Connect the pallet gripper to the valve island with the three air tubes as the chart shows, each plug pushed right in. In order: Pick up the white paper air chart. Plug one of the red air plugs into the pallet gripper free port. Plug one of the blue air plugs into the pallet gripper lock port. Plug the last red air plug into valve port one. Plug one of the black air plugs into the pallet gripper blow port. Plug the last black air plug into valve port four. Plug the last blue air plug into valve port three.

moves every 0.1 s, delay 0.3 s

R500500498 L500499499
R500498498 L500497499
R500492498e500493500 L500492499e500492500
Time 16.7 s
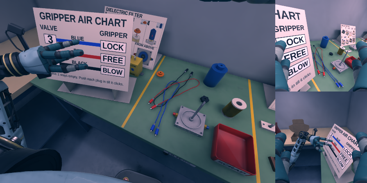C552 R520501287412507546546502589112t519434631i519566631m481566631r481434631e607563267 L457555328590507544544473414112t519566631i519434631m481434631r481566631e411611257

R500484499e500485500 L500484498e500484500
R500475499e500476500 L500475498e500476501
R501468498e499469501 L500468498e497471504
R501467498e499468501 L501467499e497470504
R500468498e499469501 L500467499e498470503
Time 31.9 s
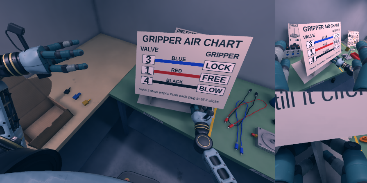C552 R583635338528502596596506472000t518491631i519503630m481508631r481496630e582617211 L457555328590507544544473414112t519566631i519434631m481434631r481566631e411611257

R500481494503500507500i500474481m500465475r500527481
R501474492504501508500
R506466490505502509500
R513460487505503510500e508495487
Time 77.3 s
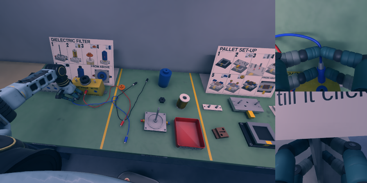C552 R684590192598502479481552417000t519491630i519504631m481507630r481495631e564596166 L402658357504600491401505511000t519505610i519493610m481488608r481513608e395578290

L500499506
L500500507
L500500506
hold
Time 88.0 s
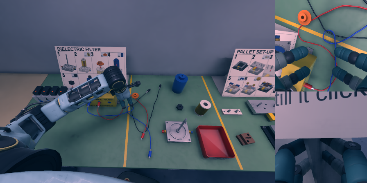C552 R684590192598502479481552417000t518491630i519504631m481507630r481494631e564596166 L487635342511596526536521409035t519526610i519474610m481474610r481526610e414598292

L532517463488462495500
L526519462489462498500
L521520460490465500500
L515522459491469502500
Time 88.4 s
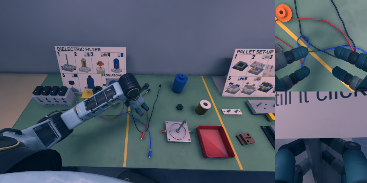C552 R684590192598502479481552417000t518491630i519504631m481507630r481494631e564596166 L501639332511598518571505430035t519526610i519474610m481474610r481526610e427606290

L510521459493477503500e516513479
L506520462496485503500
L503515470498492502500
L500511479
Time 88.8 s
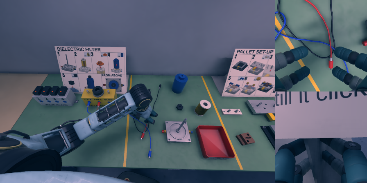C552 R684590192598502479481552417000t518491630i519504631m481507630r481494631e563596166 L507645321506599511590499457035t519526610i519474610m481474610r481526610e437613283

L499506488
hold
hold
hold
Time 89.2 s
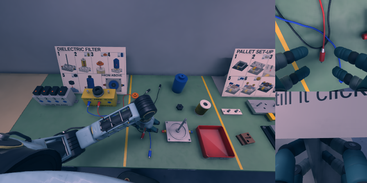C552 R684590193598502479481552417000t518491630i519504631m481507630r481494631e563596167 L509651311502600508595500470035t519526610i519474610m481474610r481526610e439615278

hold
Rt500523486i500476485m500466474r500529480
hold
L498500501
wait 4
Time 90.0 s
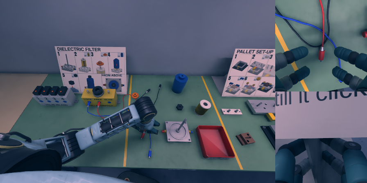C552 R684590193598502479481552417000t518491630i519504631m481507630r481494631e563596166 L509651310502600508595500470035t519526610i519474610m481474610r481526610e439616277

L500509500501503499500t500496499i500504499m500504499r500496499
L501519499503506498500
L501530499504507498500t500496499
L501536499504507498500i500501499m500501499r500498499
L500535499t500497499i500504498m500504498r500495498
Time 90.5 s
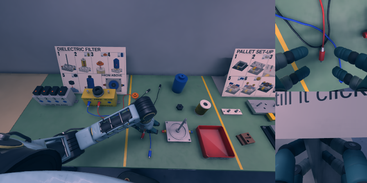C552 R684590193598502479481552417000t518491630i519504631m481507630r481494631e563596166 L509652310502600508595500470034t519525610i519475610m481475610r481525610e439616277

L500530499t500499500i500502499m500502499r500498499
L499522499t500497499i500505498m500505498r500496498
L499516499t500500501i500500501m500500501r500500501
Lr500501501
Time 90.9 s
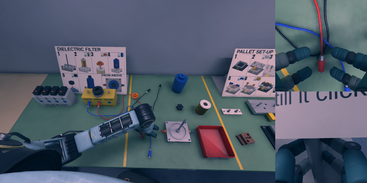C552 R684590193598502479481552417000t518491630i519504631m481507630r481494631e564596166 L510661310504599511593500463027t519521609i519478609m481478609r481522609e437616275

hold
hold
hold
Lt500496500i500505500m500504501r500496501
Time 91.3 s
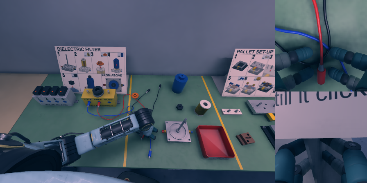C552 R684590193598502479481552417000t518491630i519504631m481507630r481494631e563596166 L510668310505599512593500462022t519519609i519481608m481481608r481519608e436617274

hold
Lt500495500i500505500m500504501r500496501
Lt500496501i500505500m500504501r500496501
Lt500496501i500505500m500504501r500496501
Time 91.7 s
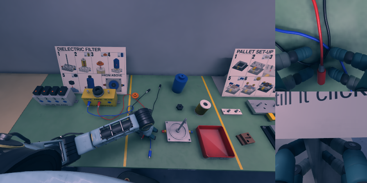C552 R684590193598502479481552417000t518491630i519504631m481507630r481494631e564596167 L510668310505599512593500462021t519518609i519481609m481481608r481519608e436617274

Lt500495500i500505500m500504501r500496501
Lt500495500i500505500m500499501r500501501
Lt500495500i500505500
Lt500495500i500505500
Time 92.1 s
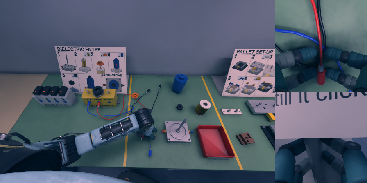C552 R684590193598502479481552417000t518491630i519504631m481507630r481494631e563596167 L510668310505599512592500462009t519513609i519487609m481486608r481514608e436617274

Lt500495500i500505500
Lt500499499i500501499m500500501r500500501
Lt500497498i500504497m500504499r500496499
Lt500495496i500508494m500507496r500493496
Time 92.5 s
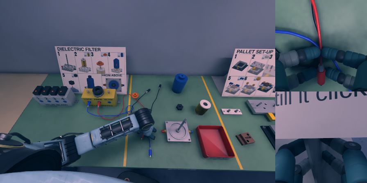C552 R684590193598502479481552417000t518491630i519504631m481507630r481494631e563596167 L510668310505599511592500462000t519508609i519491609m481486608r481514608e436617274

Lt500494496i500509493m500509495r500491495
hold
hold
hold
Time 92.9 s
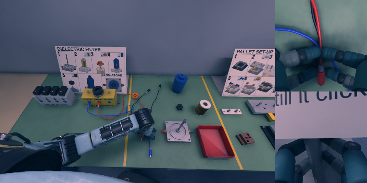C552 R684590193598502479481552417000t518491630i519504631m481507630r481494631e563596167 L510668310505599512592500462000t519506609i519492610m481487608r481513608e436617274

hold
L498499501
L498495500500501500500e497498504
L494487499501503499500
L489480497501507499500
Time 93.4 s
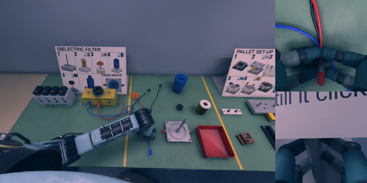C552 R684590193598502479481552417000t518491630i519504631m481507630r481494631e563596167 L510668310505599512592500462000t519506609i519493609m481487608r481512608e436617274

L481477495502515500500
L475477494502523501500
Rt501524486m500466476 L469481494502531502500
L467485495501535504500
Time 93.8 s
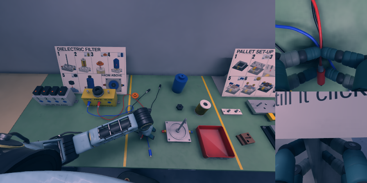C552 R684590193598502479481552417000t518491630i519504631m481507630r481494631e563596166 L509665309506599512591500459000t519506609i519493609m481487608r481512608e434616274

L474491496501527504500
L484495498500516503500
hold
hold
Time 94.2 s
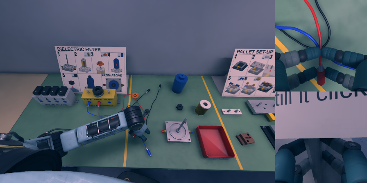C552 R684590193598502479481552417000t519491630i519504631m481507630r481494631e564596167 L501659308508599513576502435000t519506609i519493609m481487608r481512608e424613277

hold
hold
hold
hold
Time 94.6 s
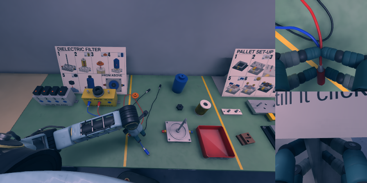C552 R684590192598502479481552417000t519491630i519504631m481507630r481494631e564596167 L497657307507599512566504425000t519506609i519493609m481487608r481512608e420611278

hold
hold
hold
hold
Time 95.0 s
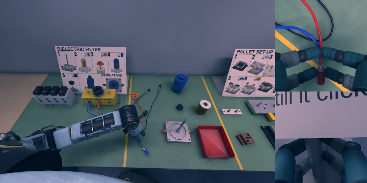C552 R684590193598502479481552417000t519491630i519504631m481507630r481494631e564596166 L497657307507599512566504425000t519506609i519493609m481487608r481512608e420611278

Li500508494
Lt500498498i500505496m500506497r500494497
Lt500502499i500500498m500503499r500497499
Lt500506500i500496500m500501501r500500501
